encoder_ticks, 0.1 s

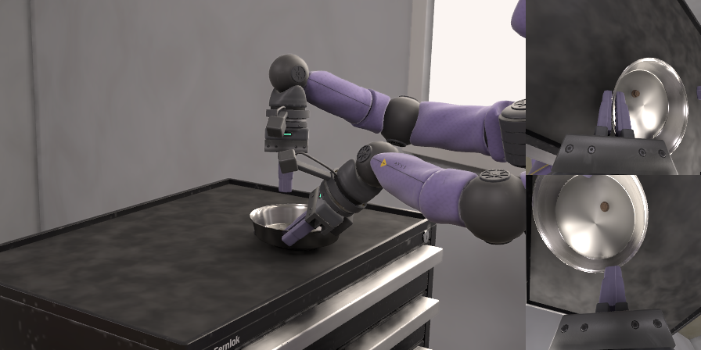R joints 80 69 -51 79 87 -109 -58, 368 -362 1042, 6 13 -99, 92 -39 0, 0. L joints 85 -14 -86 72 45 -58 76, 403 -237 998, 51 -53 -68, -42 -84 34, 5. Torso joints 368. Camera 825 878 1359, -31 -92 -22, -95 32 2
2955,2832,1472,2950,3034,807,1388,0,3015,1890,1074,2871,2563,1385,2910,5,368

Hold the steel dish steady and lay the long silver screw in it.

2936,2845,1480,2963,3033,838,1482,24,3013,1947,1083,2938,2563,1374,2914,0,368
